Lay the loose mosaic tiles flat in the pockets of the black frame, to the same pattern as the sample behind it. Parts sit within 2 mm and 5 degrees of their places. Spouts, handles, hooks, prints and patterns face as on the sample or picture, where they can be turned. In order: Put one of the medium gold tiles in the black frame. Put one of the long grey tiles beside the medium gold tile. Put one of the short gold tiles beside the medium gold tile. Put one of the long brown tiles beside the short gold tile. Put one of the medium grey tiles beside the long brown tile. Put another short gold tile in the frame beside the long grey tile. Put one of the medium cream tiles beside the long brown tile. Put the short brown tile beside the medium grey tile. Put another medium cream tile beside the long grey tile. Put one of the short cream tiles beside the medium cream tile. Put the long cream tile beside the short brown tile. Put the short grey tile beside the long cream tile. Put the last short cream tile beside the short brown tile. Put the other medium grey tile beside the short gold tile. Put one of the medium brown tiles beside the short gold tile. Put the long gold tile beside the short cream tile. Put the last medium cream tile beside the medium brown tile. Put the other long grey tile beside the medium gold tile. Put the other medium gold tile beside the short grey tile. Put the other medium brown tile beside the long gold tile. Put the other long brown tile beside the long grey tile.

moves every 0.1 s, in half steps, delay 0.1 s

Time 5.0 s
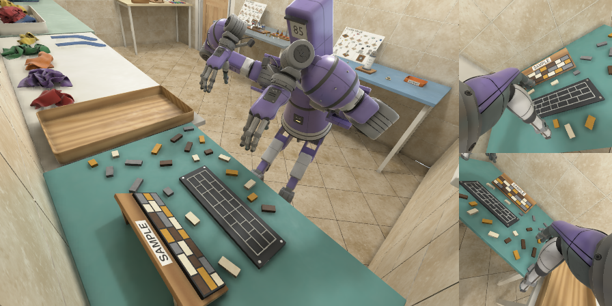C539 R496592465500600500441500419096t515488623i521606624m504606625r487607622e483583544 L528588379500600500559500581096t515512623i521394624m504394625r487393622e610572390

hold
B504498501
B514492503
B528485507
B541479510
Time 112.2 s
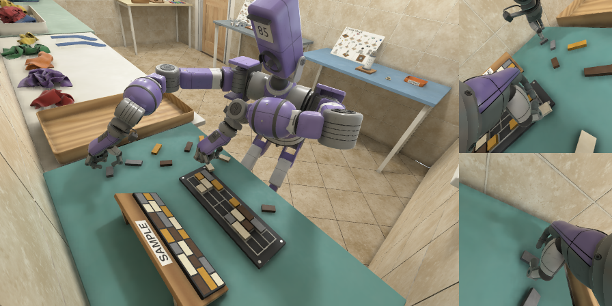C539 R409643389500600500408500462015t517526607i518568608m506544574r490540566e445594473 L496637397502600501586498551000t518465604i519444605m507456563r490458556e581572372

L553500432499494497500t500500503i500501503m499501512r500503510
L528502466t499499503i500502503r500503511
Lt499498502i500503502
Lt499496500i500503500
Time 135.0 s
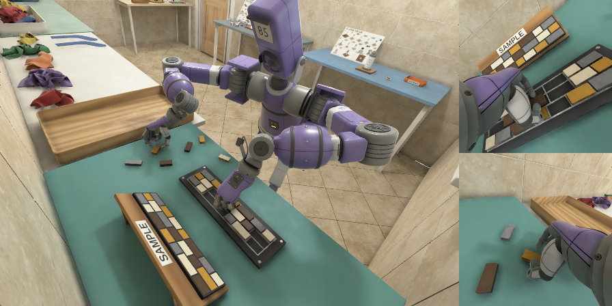C539 R440647424495593463401500513016t517525607i517568608m506544575r490540566e443599510 L514643359508599507573490568009t518470607i518438608m507455563r490457556e603579368

R500512500 L500510500
R500506500
Rt500503500i500497500 L497502501
Rt501505500i501495500 L494502501
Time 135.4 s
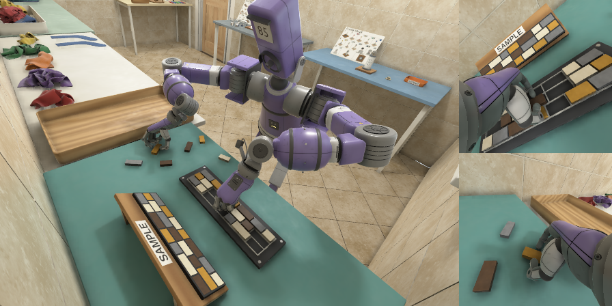C539 R440649424495593463401500513016t517525607i517568608m507544575r490540566e443599509 L514645360508599507573490568009t518470607i518438608m507455563r490457556e603580367

Ri501495500 L494502501t500496498i501505498
Ri501494500 L497502501t500498499i500502499
Rt500502500i500495500 Lt500501500i500499500
Rt500498499i500499499 Li500498500
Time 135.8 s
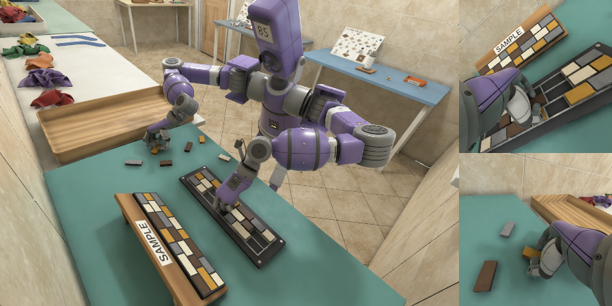C539 R440649424495593463401500513009t518529607i518562609m507544575r490540566e443599509 L513645360508599507573489568009t518470607i518438608m507455563r490457556e602580367

R500502500t500501498i501498498m500500499r500500499 Lt500503500i500497500
Rt500504497i501496497m500500497r500500497 Lt500503500
Rt500505498i501495497 Lt500504500i499496500
Rm500500497r500500497 Lt500502500m500501505r500502504
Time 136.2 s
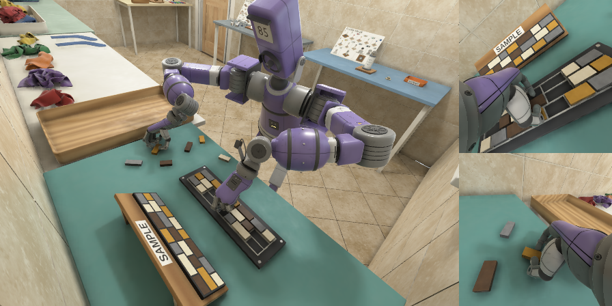C539 R440649424495593463401500513009t518529606i518562608m507544573r490540564e443599509 L513645360508599507573489568013t518473607i518435608m507455563r490457556e602580367

Rt500505498i501492497m500500497r500500497 Lm500502507r500501505
Rm500500497 Lt500499499m500502507r500501505
Rm500500497r500500497 Lm500500506r500501506
hold
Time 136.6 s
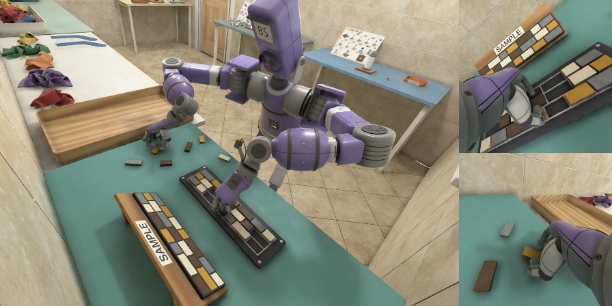C539 R440649424495593463401500513008t518530607i518562608m507544569r490540561e443599509 L513645360508599507573489568015t518475607i517432608m507457570r490458561e602580367

Rm500500497r500501497 Lm500499503r500501504
hold
Rm500500497r500501498
hold
hold
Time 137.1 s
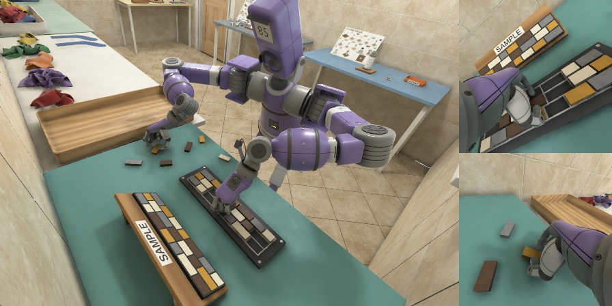C539 R440649424495593463401500513008t518530607i518562608m507544565r490541557e443599509 L513645360508599507573489568015t518474606i517432608m507456574r490460566e602580367

R500492500m500501498r500501499 L500492500
R501482498 L503480499500502500500
R513470487500498500500 L514470490500504500500
R528464473500492500500 L528466480499508502500
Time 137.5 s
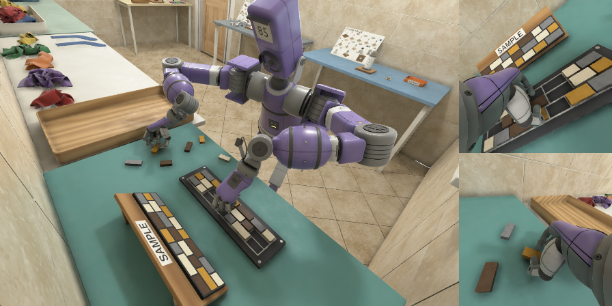C539 R441646424495593463401500513009t518530607i518562608m507545563r490542556e443599509 L514643360508599507573490567015t518474606i517432608m507456574r490460566e602579367

R549456453499486497500 L550470466498512503500e560492507
R564456437499484497500 L566476456498516503500
R575468428499482497500e496482413 L579488447498518503500
R579484423499480497500e504484406 L581496444498520503500
